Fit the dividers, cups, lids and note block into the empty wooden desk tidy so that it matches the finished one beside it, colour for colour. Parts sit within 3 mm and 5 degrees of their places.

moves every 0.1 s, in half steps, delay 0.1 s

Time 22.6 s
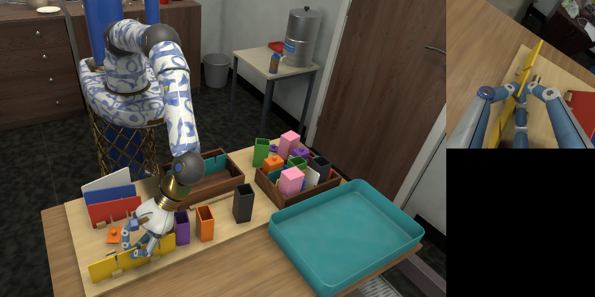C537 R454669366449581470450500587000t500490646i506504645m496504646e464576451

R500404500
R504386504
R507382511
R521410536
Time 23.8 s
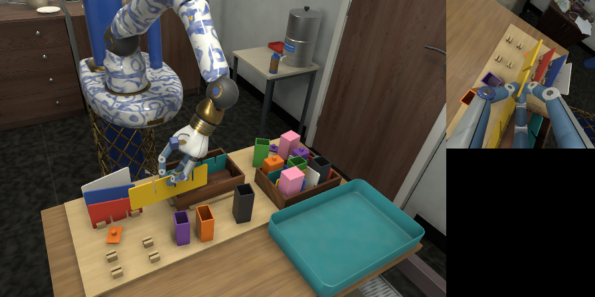C537 R475644406451582471450501586000t500490646i506504645m496504646e471545481

R557512611
R555512609502500498500
R555514607502500498500
R543524584
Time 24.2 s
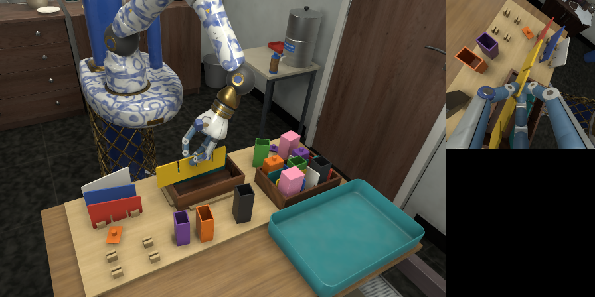C537 R488647428453584471450501587000t500490646i506504645m496504645e474542491

R526536550
R510536521e522518506
R503520506e512510503
Re502502500
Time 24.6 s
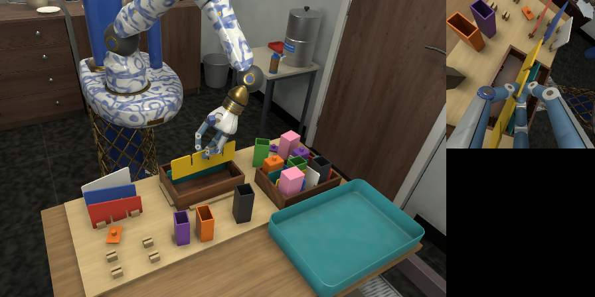C537 R493653438453584472450501587000t500490646i506504645m496504645e478544493

hold
hold
R498500500500502498500
R498504500498502496500
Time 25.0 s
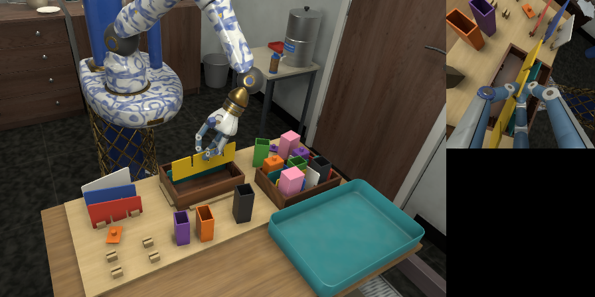C537 R493653438453584472450501587000t500490646i506504645m496504645e478545493

R496508500498502496500
R498510500
R498510500
R500510500
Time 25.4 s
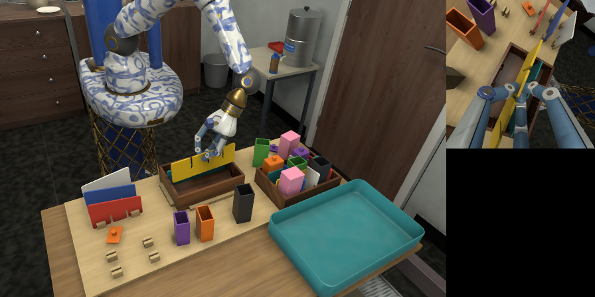C537 R493655438455585472451502587000t500490646i506504645m496504645e478545493

R500508500
R500508500
R500508500
R496508500498500500500
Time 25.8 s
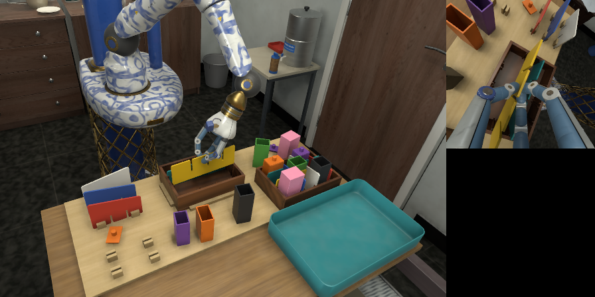C537 R493657438455585472451502587000t500490646i506504645m496504645e479546493

R496506498498500502500
R498506500
R502506500498500504500
R502508502497500506500
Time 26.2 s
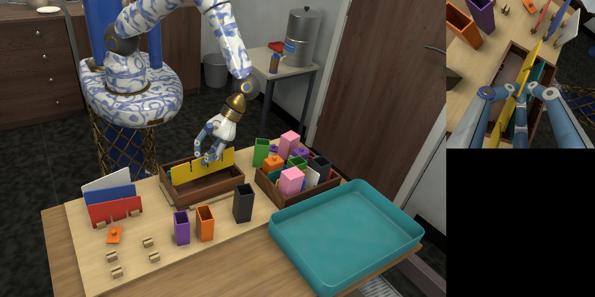C537 R493659438454584472451503587000t500490646i506504645m496504645e480547493

R502508502497500506500
R504510502
R502510500498500502500
R502510500
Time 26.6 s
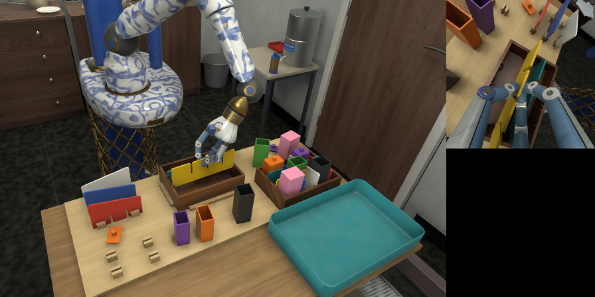C537 R493660438451582470451502587000t500490646i506504645m496504645e482549493

R500510500
R500510500
R500510500
R500510500
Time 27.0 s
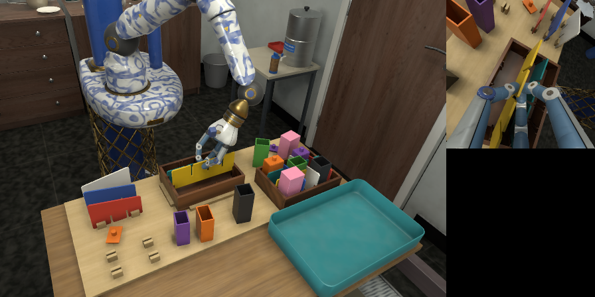C537 R493663438451582470451503587000t500490646i506504645m496504645e484552493

R500508500
R500508500
R500510500
R500510500
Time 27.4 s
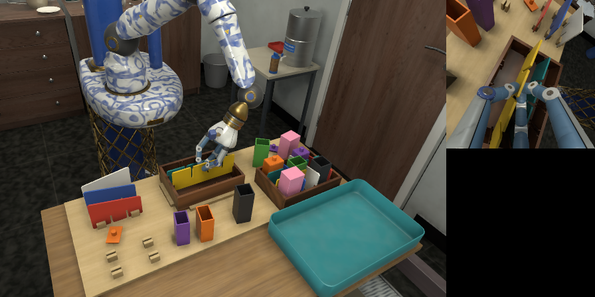C537 R493665438451582470451503587000t500490646i506504645m496504645e485553492

R500510500
R498508500
R500508500
R500510500
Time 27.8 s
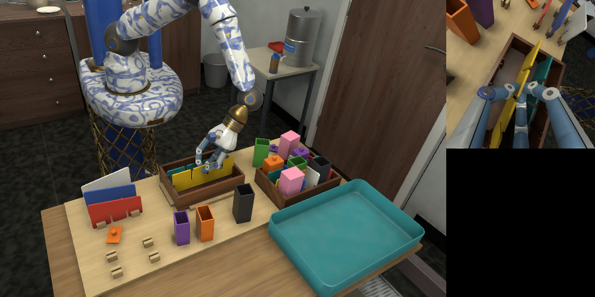C537 R493667438451582470451503587000t500490646i506504645m496504646e485554492

R500510500
R500510500
R500510500
R500510500
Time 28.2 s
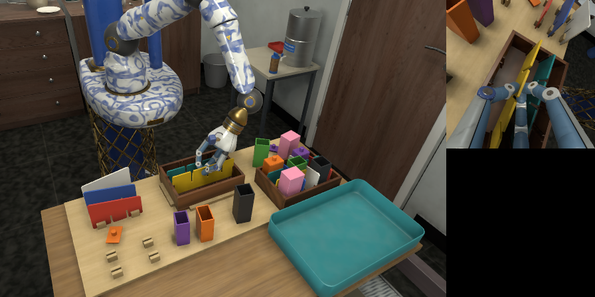C537 R493669438451582470451503587000t500490646i506504645m496504645e486556491

R500506500
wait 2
Rt500512493i485491490m515491489
R498500500t500499500i499500500m501500500
Ri501500500m499500500
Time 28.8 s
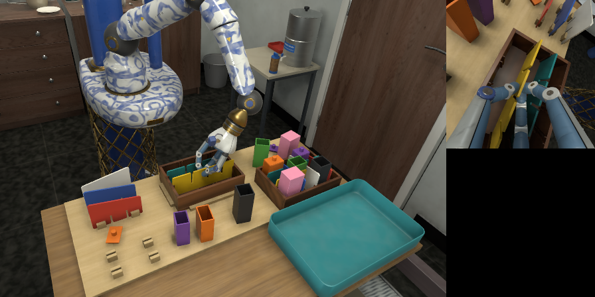C537 R493670438451582470451503587000t500490646i506504645m496504646e486556491

Rt500499500i501501500m499500500
Rt500499499i501500499m499500499
R500498498t500498499i502501499m498501499
R500478500t500491500i508504500m489505500e493486509
R500450500t500489501i510505501m485507500e483468515
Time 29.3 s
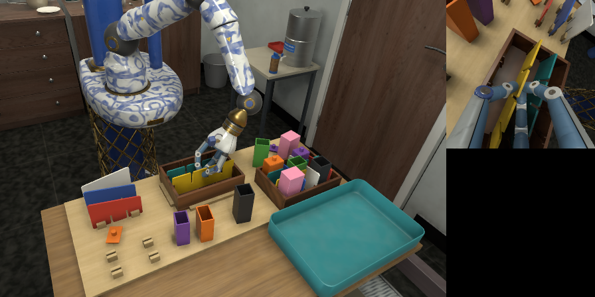C537 R493670438451582470451503587007t500486645i509506645m493506646e486555492

R498416500498502498500t500493501i509505501e466446517
R490398497494508495500t500498501i505503501m494502501e452434520
R470416493483526484500m499500501e450438524
R453448492472546473500
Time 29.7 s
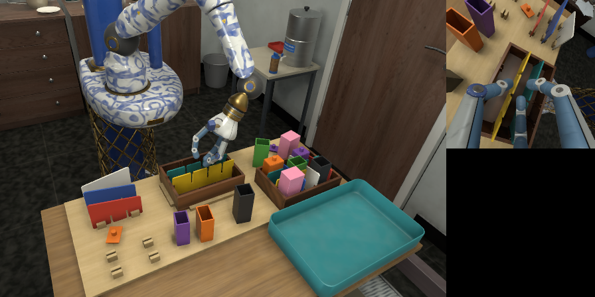C537 R492652438452582469455507589029t500478647i518511646m480512646e477542496

R443478491467558469500
R439496489465562467500
R439506489467562465500
R439506491469562463500
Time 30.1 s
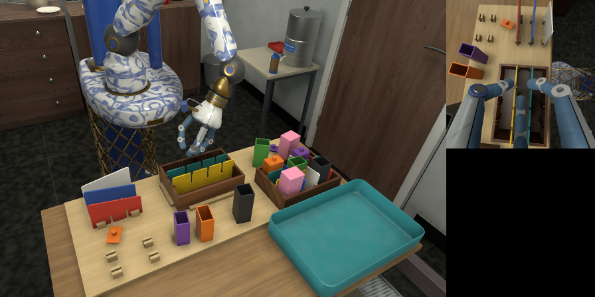C537 R480648436460585467499535593028t500478647i518511646m481511647e470535501

R439506491471562463500
R439506491471562463500e488488517
R439506489473564464500
R439506489475564464500
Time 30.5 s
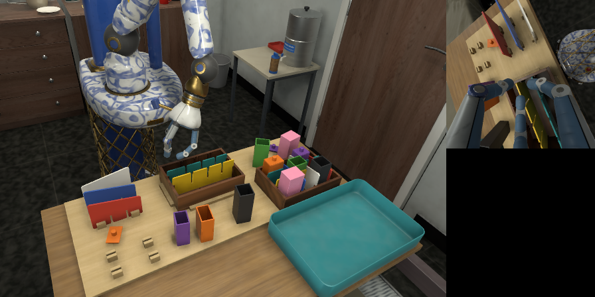C537 R467650434468588465549547573028t500478647i518511646m481511647e467532504

R439506489477564464500
R439506491477564462500
R439506491479564462500
R439506491481564462500
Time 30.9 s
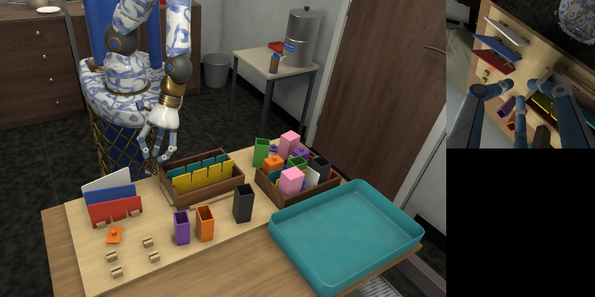C537 R456652432476590463584539539028t500478647i518511646m481511647e464531503

R439506489483564460500
R439506491483566460500
R439506491485566461500
R441508491487564461500
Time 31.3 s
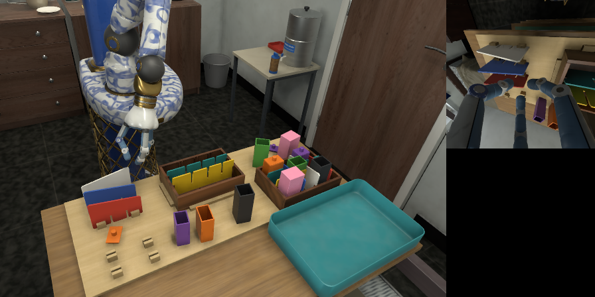C537 R442653430485591461598510485028t500478647i518511646m481511647e455527496

R441508489490564459500
R441506489492564457500
R441506491493562459500
R443504491495558461500
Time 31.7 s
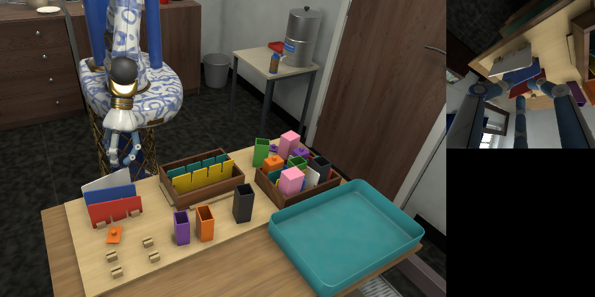C537 R431655428493591459583483447028t500478647i518511646m481511647e441525488

R455504492497548468500
R466502495498536476500
R482500496499520486500
R492500499
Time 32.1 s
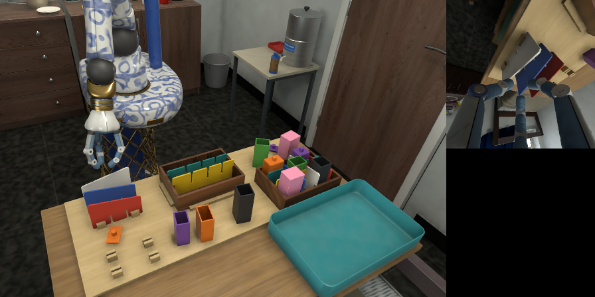C537 R421656426499591457554465423028t500478647i518511646m481511647e423524484

hold
R500500500500500500500
R500500500502500500500
R500502496516500499500
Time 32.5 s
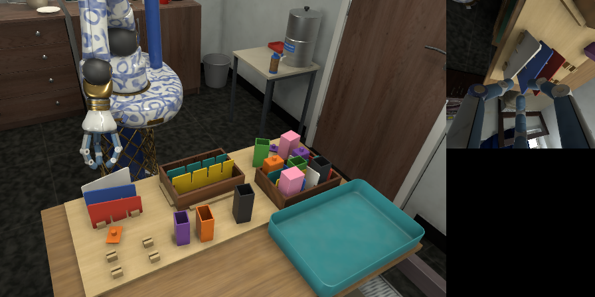C537 R420656426500590457550463422028t500478647i518511646m481511647e421524484

R501506490534500501500
R501526484550500500500
R502548482560500501500
R501560486546500500500
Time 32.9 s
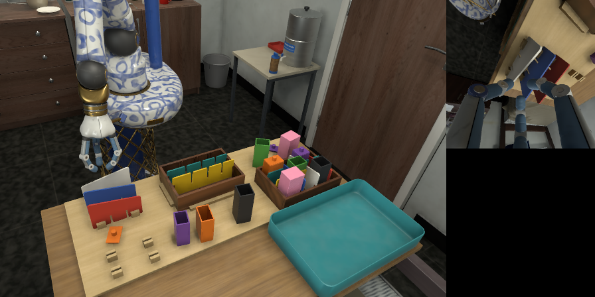C537 R420658425500597478550481416028t500478647i518511646m481511647e419527479

R501558494522500500500
R500538502506500501500
hold
hold
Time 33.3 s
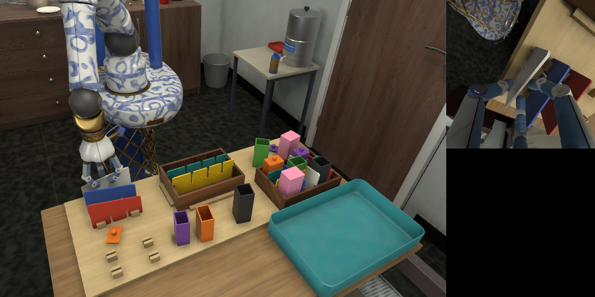C537 R420670424499600500550500413028t500478647i518511646m481511647e419537464

hold
hold
Rt500503500i499499500m502499500
Rt500506500i496498500m504497500
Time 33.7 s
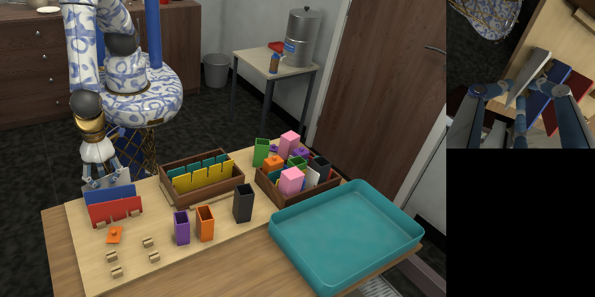C537 R420670424499600499550500413028t500478647i518511646m481511647e419536464

hold
Rt500506500i496498500m504497500
Rt500506500i496498500m505498500
Rt500505500i496497500m505498500
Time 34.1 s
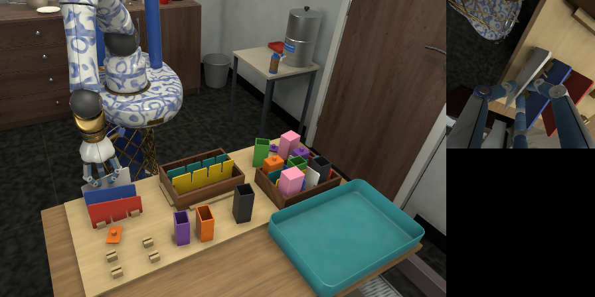C537 R420670424499600499550500413016t500486647i514509646m486508647e419536464

Rt500506500i496497500m505498500
Rt500506500i496497500m505497500
Rt500501500i498499500m505497500
Ri500500499m505496499
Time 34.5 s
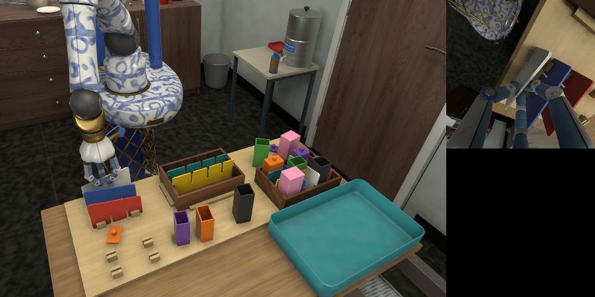C537 R420670424499600499550500413008t500490648i511507647m490507648e419536464

Rm506495499
Rt500508497i494496497m507495496
Rt500518491i482489489m517489487
Rt500526484i473484480m526483476
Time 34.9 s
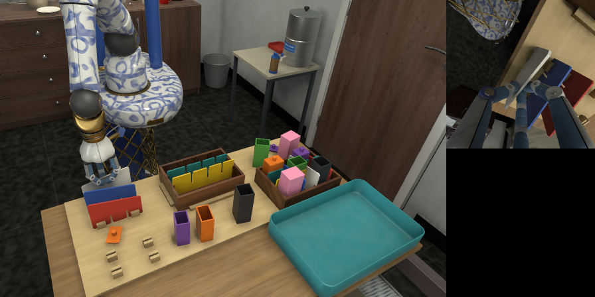C537 R420670424499600499550500413002t500491647i508506645m495506647e419536464

R500496498t500527482i473483477m527481474
R500476498i475483478
R502450500500502500500i474483478m526482476
R518420506500512500500
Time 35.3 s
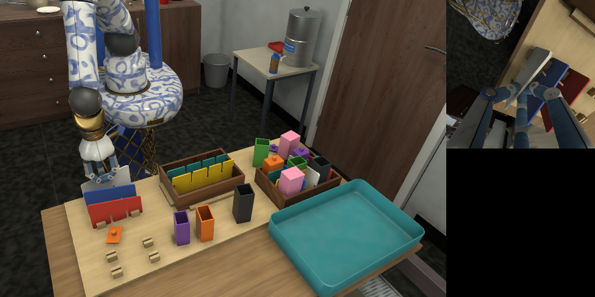C537 R420665424499600499549500413000t500492647i506505644m496505646e419534468

R541402512502524500500
R576416521504546502500
R606444529504566502500
R624466533504576502500
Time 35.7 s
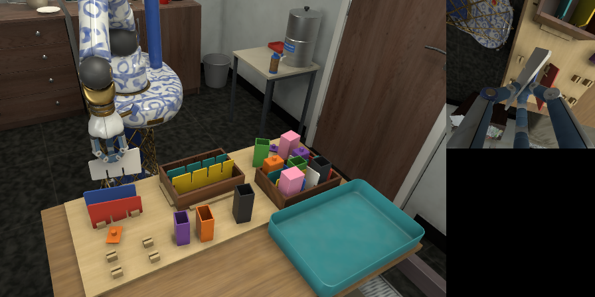C537 R432649427498600500527501404000t500492647i506505644m496505646e424527479

R625472535504578502500m526482475
R625474535504578504500
R625474535502580504500
R625474535502580504500
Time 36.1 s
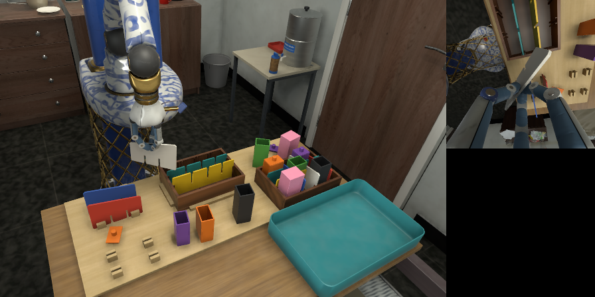C537 R458643434497600503472502404000t500492647i506505644m496505646e436525486

R625476535502580504500
R624486533501578506500
R618498532501574506500
R584522523500552502500
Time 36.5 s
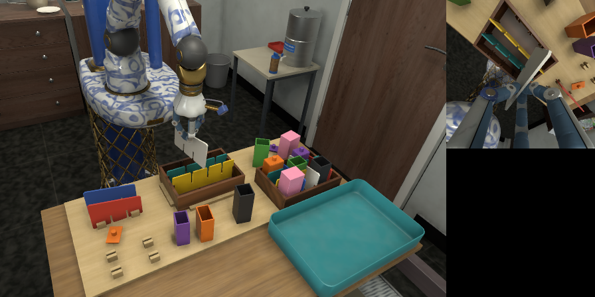C537 R485639440495600505424500434000t500492647i506505644m496505646e447527489

R541542512500528500500
R512536503
hold
hold
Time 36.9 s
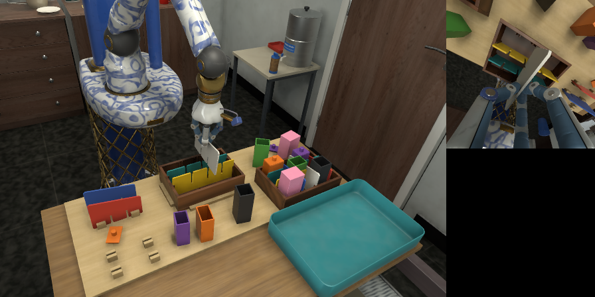C537 R493646443496600506414500450000t500492647i506505644m496505646e456531487

hold
hold
R500502500500502498500
R498506502500504496500
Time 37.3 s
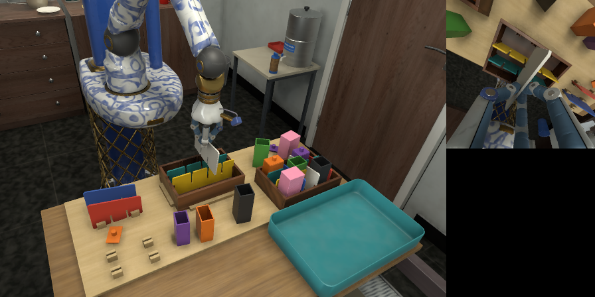C537 R493646443496600506414500450000t500492647i506505644m496505646e456531487

R498508502
R498508500
R500510500500500498500
R500510500
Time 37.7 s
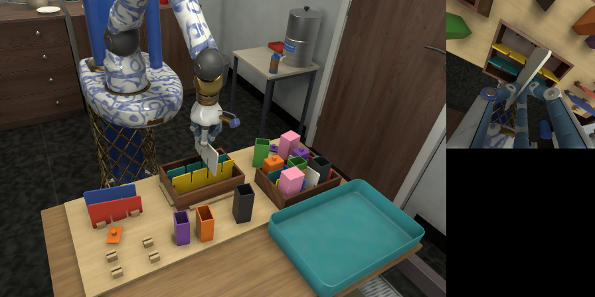C537 R493647443498600506413502451000t500492647i506505644m496505646e456531487

R500510500
R500508500
R500508500
R500510500
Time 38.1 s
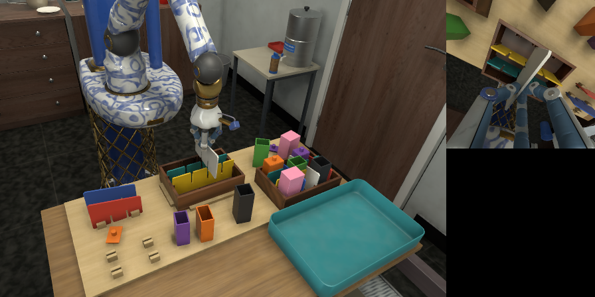C537 R493649443499600506413502451000t500492647i506505644m496505646e456532486

R500510500
R500510500
R500508500
R500508500
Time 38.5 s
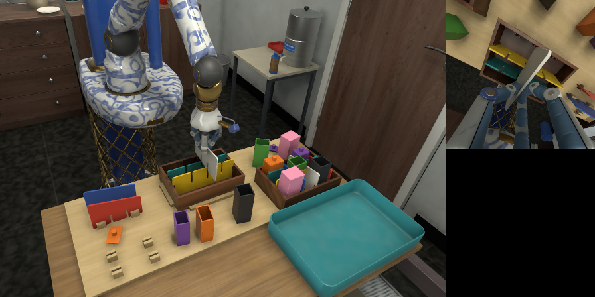C537 R493652443499600506413502451000t500492647i506505644m496505646e457533485

R500508500
R498510500
R500510500
R500510500
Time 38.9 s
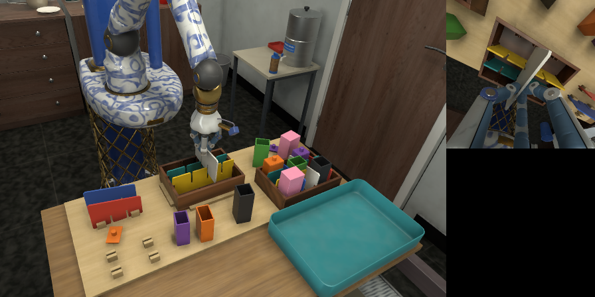C537 R493654443499600507413502451000t500492647i506505644m496505646e458534484

R500508498
R500506498498500500500
R500504498496500498500
R500506502494500497500
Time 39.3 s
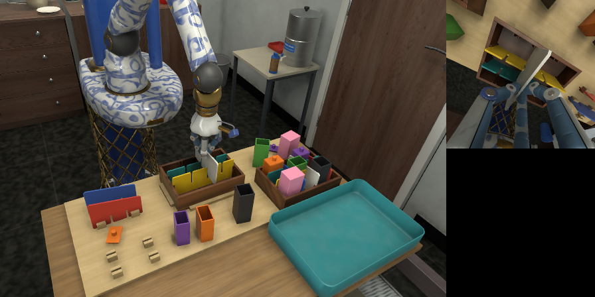C537 R493656443499600505413502451000t500492647i506505644m496505646e459535483

R498506504494500497500
R497508506494500497500
R495508506494500495500
R495510506494500495500
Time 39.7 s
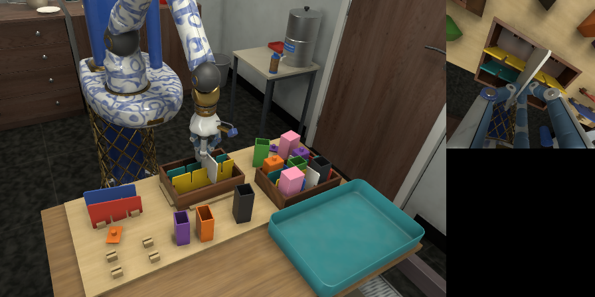C537 R493657443501600502413502451000t500492647i506505644m496505646e459534484

R498510504
R500510502
R500508500
R500508500
